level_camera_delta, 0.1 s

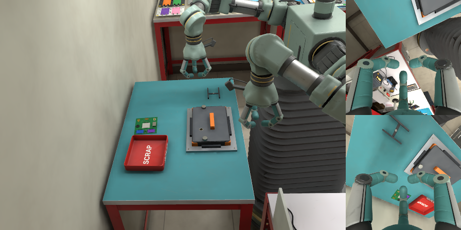R 35 672 1105, 0 100 0, 3 0 -100, 24, tips 0 -22 132, 16 9 132, -16 9 132. L 196 611 706, 0 100 0, -3 0 100, 23, tips 0 22 132, 16 -9 132, -16 -9 132. Base. Camera 825, -5 62 78, 100 9 0

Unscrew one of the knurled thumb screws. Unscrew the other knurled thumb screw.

R500499500500500500494t500503499i496498498m504498498 L500500500500500500495t500497499i496502498m503502498 B527544473
